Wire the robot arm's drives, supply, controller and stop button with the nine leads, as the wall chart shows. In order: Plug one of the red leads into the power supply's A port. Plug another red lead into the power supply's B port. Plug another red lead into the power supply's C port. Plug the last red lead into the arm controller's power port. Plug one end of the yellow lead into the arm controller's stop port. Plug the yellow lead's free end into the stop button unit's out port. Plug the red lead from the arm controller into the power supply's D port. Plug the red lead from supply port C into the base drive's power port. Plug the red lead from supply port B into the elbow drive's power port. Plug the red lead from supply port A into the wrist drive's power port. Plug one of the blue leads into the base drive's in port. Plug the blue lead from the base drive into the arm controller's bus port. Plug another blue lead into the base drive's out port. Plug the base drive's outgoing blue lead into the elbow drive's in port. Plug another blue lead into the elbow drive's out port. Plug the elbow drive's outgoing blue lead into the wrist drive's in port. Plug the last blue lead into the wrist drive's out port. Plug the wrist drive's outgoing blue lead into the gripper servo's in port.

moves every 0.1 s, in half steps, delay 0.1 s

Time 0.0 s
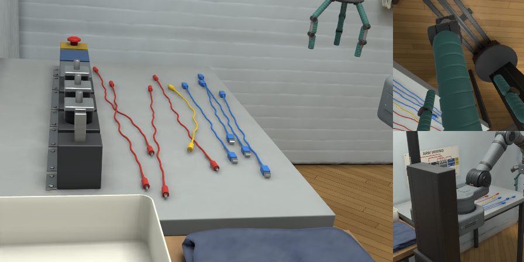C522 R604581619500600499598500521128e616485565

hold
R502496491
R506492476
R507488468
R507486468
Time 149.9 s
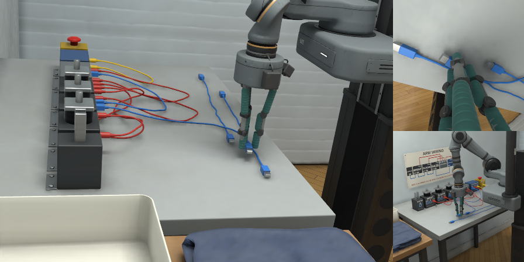C522 R541616530500600500402500521020e543485534

R446442504500538500500e490464578
R424444507500546500500e479474582
R400462511500554500500e461492561
R381482514500560500500e444510540
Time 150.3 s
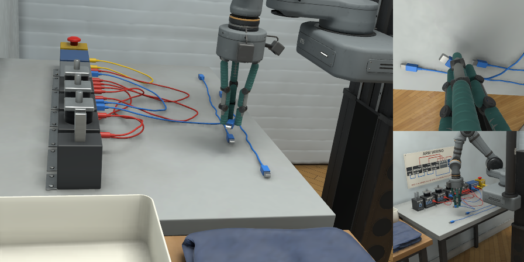C522 R527604531500600500413500550020e541476550

R373498513500558500500
R371500513500558503500
R372500515500560503500
R372502515500560503500
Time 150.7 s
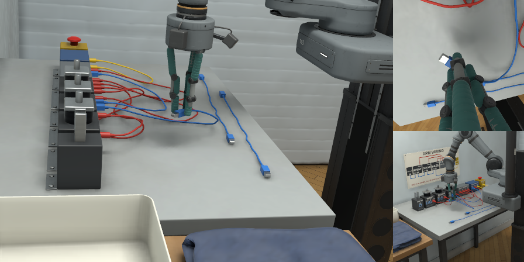C522 R500602533501600500444501583020e527480557

R379506512500556503500
R389510510502552504500
R413522508502544504500
R438536502499536504500
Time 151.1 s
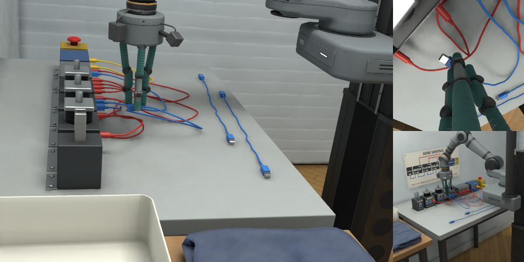C522 R475604536502600500483500598020e513489559

R461542498499522504500
R478540496500512503500
R491526495
R497510498
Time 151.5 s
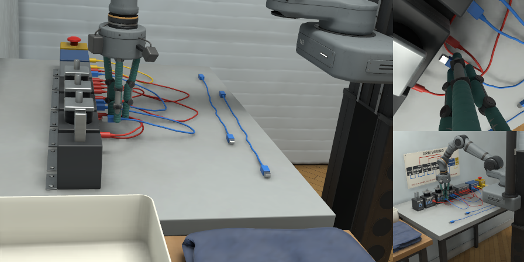C522 R467612536501600500498500600020e506499557

hold
hold
R498500499500502500500
R494500498
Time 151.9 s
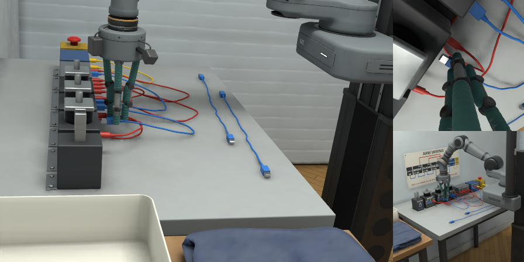C522 R467613536500600500498500600020e506499557

R491500498498502499500
R493500499
R494500501500502500500
R494500501
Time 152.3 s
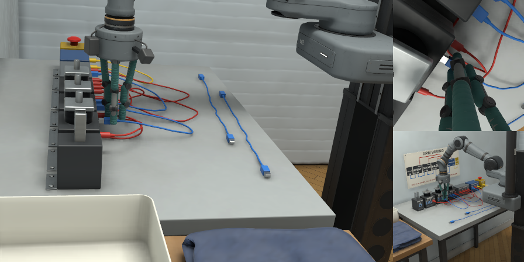C522 R466613536501600500499500600020e505500557

R493500499
R491500498
R491500498
R490500497500500503500
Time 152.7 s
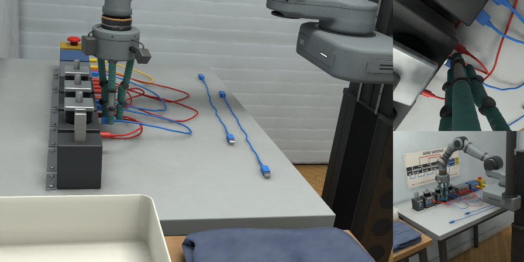C522 R464613536500600500500500600020e505501557

R488500499499500504500
R487500497498500506500
R482498497498500506500
R482498497499500504500
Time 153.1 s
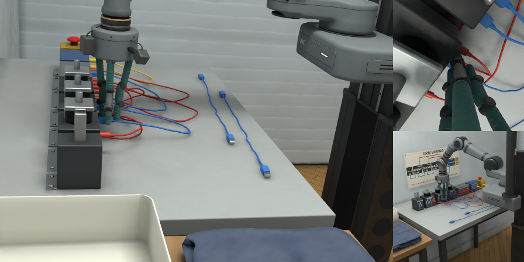C522 R463613535499600500500500600020e504502557

R480498497498500506500
R475498496
R471498495
R469498494
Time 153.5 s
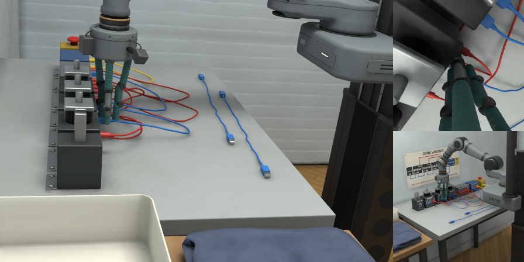C522 R462613535499600499501501600020e504502557

R503504500500500500500
hold
hold
hold
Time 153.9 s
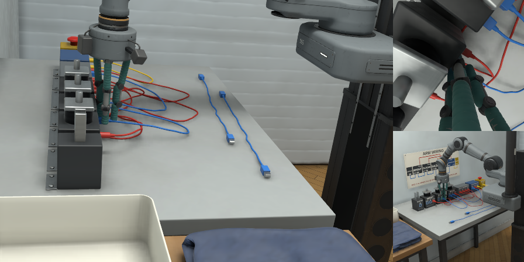C522 R461613535498600499500501600020e504502557

hold
hold
R506502502
R509502502
R510502503
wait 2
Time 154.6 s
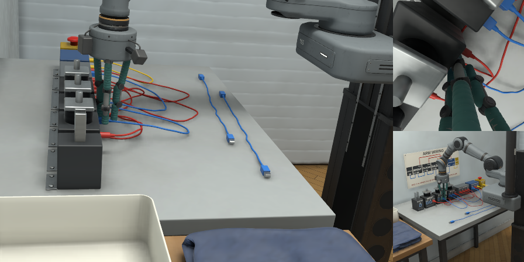C522 R461613535498600499500501600020e504502557

R510502500502500494510
R512500501502500491505
R516484502
R516462505501500498500
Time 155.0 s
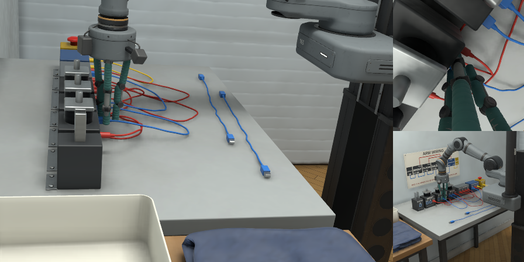C522 R463613535501600500500500600025e504503557

R533454513501504498500
R549456528501510498500
R553470562500520500500
R552486596500530500500
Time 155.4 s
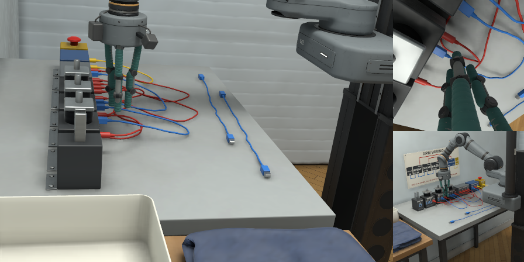C522 R469604538501600500504500600025e509493560

R547496615500534497500
R546500620500534497500
R545500621500534497500
R545500621501534498500
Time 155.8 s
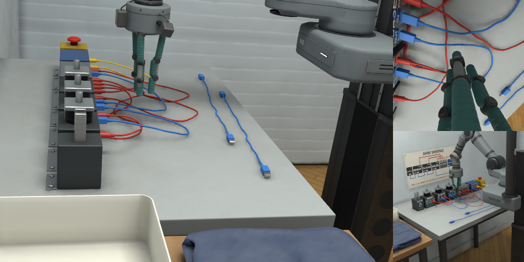C522 R480602562500600499528500596025e515482575

R545500621501536498500
R545500621501536498500
R544500620501534498500
R544500620501534498500
